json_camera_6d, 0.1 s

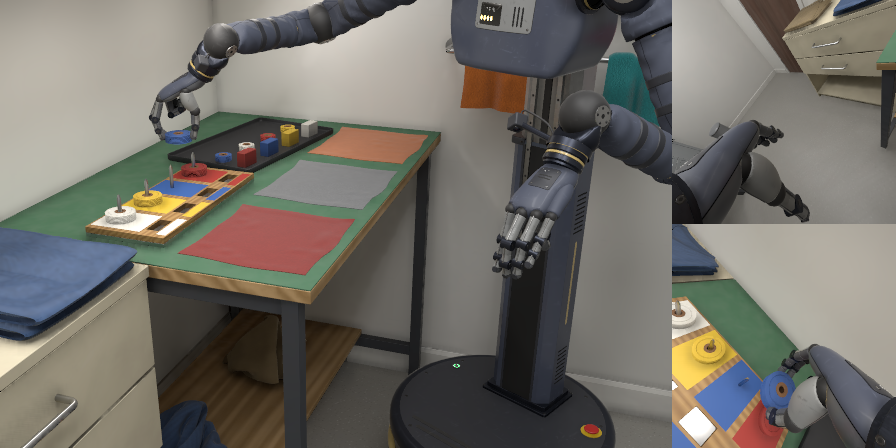R -343 -197 1701, 0 92 39, -100 -3 8, 50, tips 16 13 124, 24 77 126, 6 78 125, -10 43 55, -22 42 51. L 279 45 1166, 0 93 38, 71 -26 65, 96, tips 15 12 123, 21 -106 124, 4 -106 125, -13 -107 122, -28 -104 102. Base. Camera 596, 0 -93 -38
{"right": {"position": [-0.343, -0.197, 1.701], "rotation": [-0.082, 0.386, -0.919, -0.997, -0.029, 0.077], "gripper": 0.050, "thumb": [0.016, 0.013, 0.124], "index": [0.024, 0.077, 0.126], "middle": [0.006, 0.078, 0.125], "ring": [-0.010, 0.043, 0.055], "little": [-0.022, 0.042, 0.051]}, "left": {"position": [0.279, 0.045, 1.166], "rotation": [-0.703, -0.270, 0.657, 0.711, -0.265, 0.652], "gripper": 0.096, "thumb": [0.015, 0.012, 0.123], "index": [0.021, -0.106, 0.124], "middle": [0.004, -0.106, 0.125], "ring": [-0.013, -0.107, 0.122], "little": [-0.028, -0.104, 0.102]}, "base": [0.000, 0.000, 0.000]}

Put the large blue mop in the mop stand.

{"right": {"position": [-0.351, -0.179, 1.674], "rotation": [0.008, 0.380, -0.925, -1.000, 0.004, -0.007], "gripper": 0.035, "thumb": [0.017, 0.036, 0.120], "index": [0.023, 0.066, 0.124], "middle": [0.006, 0.065, 0.122], "ring": [-0.010, 0.043, 0.056], "little": [-0.021, 0.042, 0.051]}, "left": {"position": [0.279, 0.045, 1.166], "rotation": [-0.703, -0.271, 0.657, 0.711, -0.265, 0.651], "gripper": 0.096, "thumb": [0.015, 0.012, 0.123], "index": [0.021, -0.106, 0.124], "middle": [0.004, -0.106, 0.125], "ring": [-0.013, -0.107, 0.122], "little": [-0.028, -0.104, 0.102]}, "base": [0.000, 0.000, 0.000]}
